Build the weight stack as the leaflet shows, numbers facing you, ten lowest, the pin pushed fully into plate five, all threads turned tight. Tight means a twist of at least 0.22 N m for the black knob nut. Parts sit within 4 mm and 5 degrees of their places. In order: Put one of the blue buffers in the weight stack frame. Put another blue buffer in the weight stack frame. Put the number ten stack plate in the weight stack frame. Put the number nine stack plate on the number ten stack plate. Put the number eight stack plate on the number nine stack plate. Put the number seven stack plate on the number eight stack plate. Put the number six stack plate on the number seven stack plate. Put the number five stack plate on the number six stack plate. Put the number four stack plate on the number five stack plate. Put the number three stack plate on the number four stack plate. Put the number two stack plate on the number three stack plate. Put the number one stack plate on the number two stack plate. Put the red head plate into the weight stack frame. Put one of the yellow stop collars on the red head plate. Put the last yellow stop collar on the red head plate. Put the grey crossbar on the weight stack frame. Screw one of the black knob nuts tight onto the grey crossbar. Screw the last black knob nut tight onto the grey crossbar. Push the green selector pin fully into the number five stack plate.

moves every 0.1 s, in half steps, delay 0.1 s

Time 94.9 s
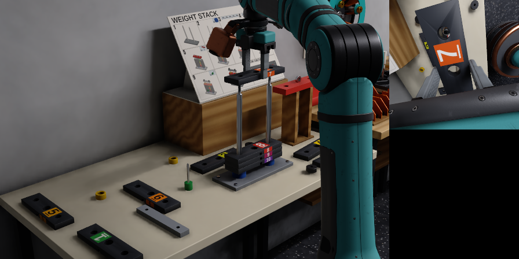C520 R540601630501600500567500425056

R494524494
R494514492
R492510492
R494508492
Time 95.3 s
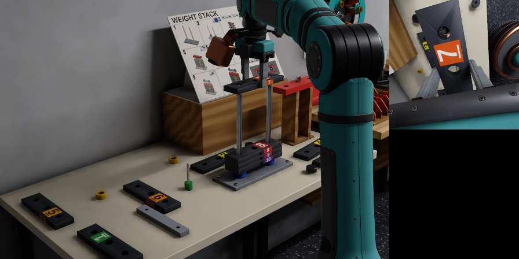C520 R540608629501600500567499425056

R496508494
R498504496
R498498496500500502500
hold
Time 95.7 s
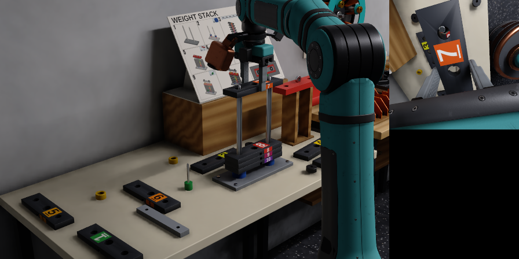C520 R539610629501600501567500425056

hold
R492504492509500490512
R487504487519500479500
R479500479532500464500
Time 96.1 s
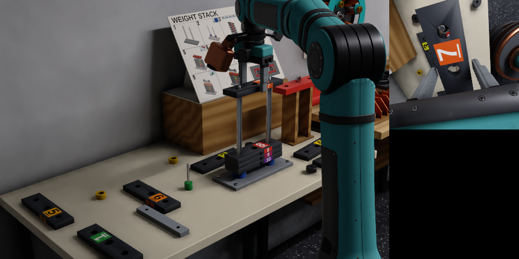C520 R539610628503600503567500425068

R477494477541500454500
R475490475545500449500
R473488474545500451500
R475488477541500456500
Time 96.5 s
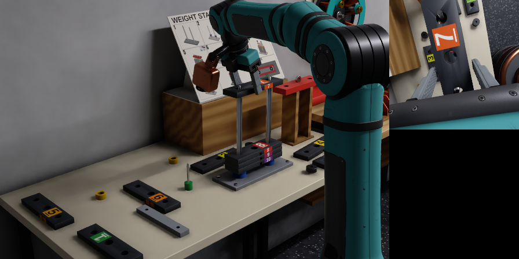C520 R535610625530592526566500425068

R479488481532498466500
R489492487519498479500
R496494494509500490460
R500496496502500498460
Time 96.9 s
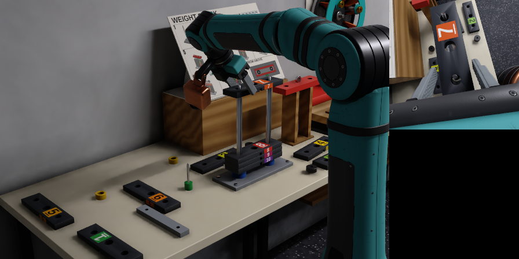C520 R532608622546579541567500426064

R502496498500500500460
R502496498500500500490
R502496498500500500490
R506496502500500500490
R508494504
R508494504
hold
